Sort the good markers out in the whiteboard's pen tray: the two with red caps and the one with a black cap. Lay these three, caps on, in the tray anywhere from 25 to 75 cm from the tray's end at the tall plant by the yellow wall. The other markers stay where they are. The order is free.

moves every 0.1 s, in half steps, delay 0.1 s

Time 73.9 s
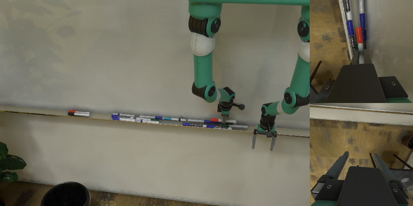C534 R629798580500600500598500479080e640691541 L583782623507592538516462591014e545691562

L395500517
L413500516502500502500
L433500512
L462500509
hold
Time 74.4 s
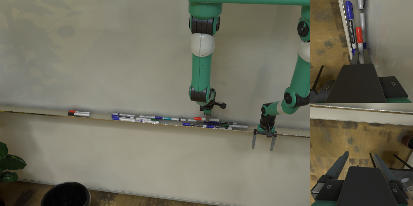C534 R629798580500600500598500479080e640691541 L561782627507592538516461591014e541691555

hold
hold
hold
B500503500
B500508500
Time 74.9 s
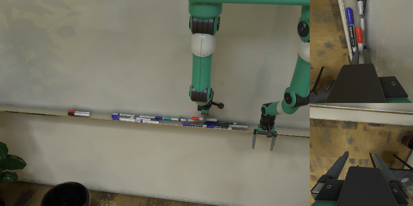C534 R629798580500600500598500479080e640691541 L559782627507592539516461590014e542691555

B500514501
B500520501
L498500500 B500525501
B500530501
B500536501
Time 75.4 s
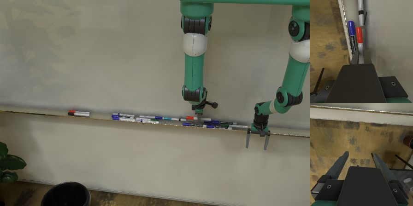C534 R621798582500600500598500479080e632691543 L552782629507592539516461591014e534691557

B500541501
B500546501
B500550502
B499555502
B499559502
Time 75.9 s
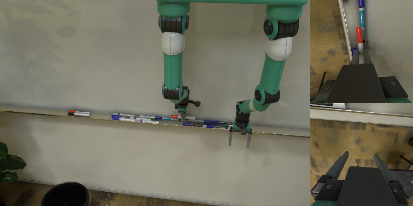C534 R597798587500600500598500479080e611691548 L527782634506592539516461591014e512691561

B500562502
B500565503
B500568503
B500571502
B500573502
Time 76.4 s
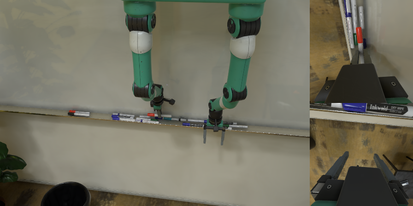C534 R563798594500600500598500480080e578691555 L493782640506592539515461591014e480691567

B499574503
B499576503
B500577503
B500577502
B500576502
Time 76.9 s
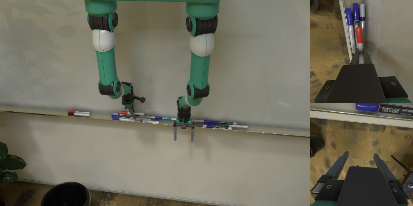C534 R524798602500600500598500481080e540691563 L453782648506592539514461591014e441691574

B499576503
B499576503
B500574503
B500572502
B500570502
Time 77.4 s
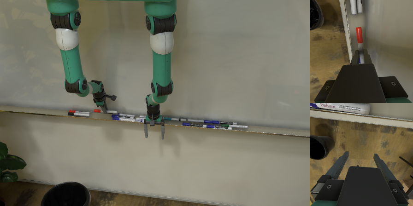C534 R484798610500600500598500482080e501691570 L413782654505592539513461591014e402691581

B500568502
B500564503
B499561503
B499557502
B500553501
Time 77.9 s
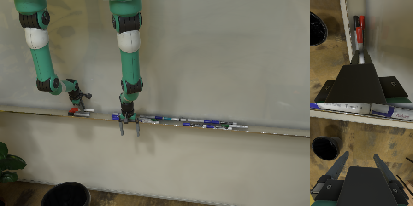C534 R451798616500600500599500483080e466691577 L379782660505592539512461591014e367691586

B500548501
B500544502
B500539502
B500534501
B500529501
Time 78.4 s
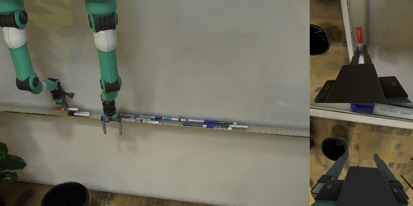C534 R427798620500600500599500483080e442691581 L355782664505592539512461591014e343691590

B500524501
B500518501
B500512500
hold
hold
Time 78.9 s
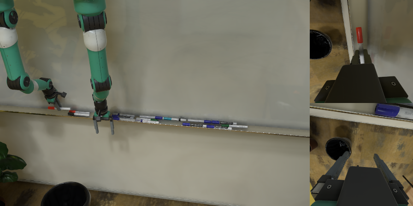C534 R417798621500600500599500484080e430691583 L345782665505592539512461591014e331691592

hold
hold
hold
hold
L496502502
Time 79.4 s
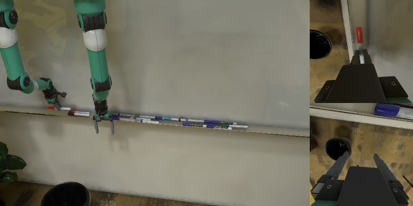C534 R417798621500600500599500484080e430691583 L345782665505592539512461591014e331691592

L473508516498502500500
L452518529498504500500
L444532536496508500500
L452542527494510502500
L471538516
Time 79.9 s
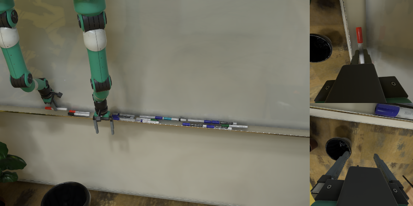C534 R417798621500600500599500484080e430691583 L337787670507593537515462591014e332691598

L486528505
L498518500
L500512500
hold
L500502500
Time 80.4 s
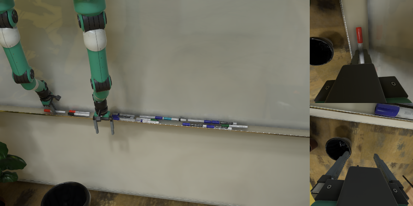C534 R417798621500600500599500484080e430691583 L335792671506593536517464592014e332690607

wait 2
L500500500498500500510
L500498498498500500505
hold
L500496498
L500490496
